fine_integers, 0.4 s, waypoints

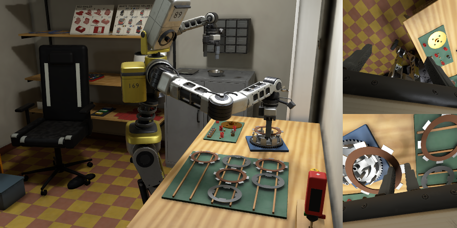R 486 -302 111, 0 0 -100, -36 -93 0, 20. L 379 331 351, 0 0 -100, 35 -94 0, 110. Base. Camera -76 -1640 640, 11 95 -30, 99 -12 -1
48590,-30194,11066,-30867,5667,49,2041,37850,33136,35071,-30892,-5604,11,11000,0,0,0

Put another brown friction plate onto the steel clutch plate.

52314,-23008,9920,-31198,3160,-31,1011,37841,33138,35081,-30900,-5604,12,11000,-2,0,-1
